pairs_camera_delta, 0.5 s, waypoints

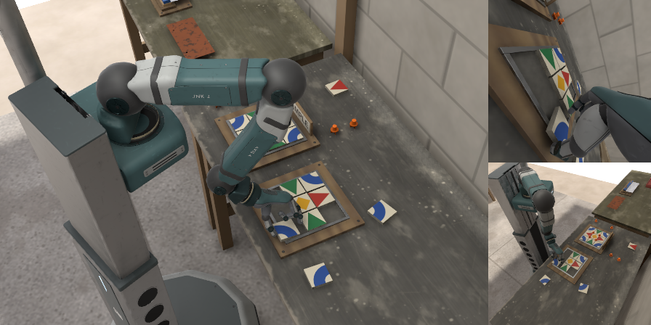R 113 168 1581, 34 86 39, 90 -41 12, 41, tips 15 8 124, 16 85 125, 6 43 73. Base. Camera 1340, -7 -66 -75

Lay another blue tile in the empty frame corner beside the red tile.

position x=+16 y=-7 z=+4 rotation rx=+1.0 ry=-0.4 rz=+0.0 grip=+1 thumb thumb_x=+0 thumb_y=+1 thumb_z=+0 index index_x=+0 index_y=+0 index_z=+0 middle middle_x=+0 middle_y=+0 middle_z=+1
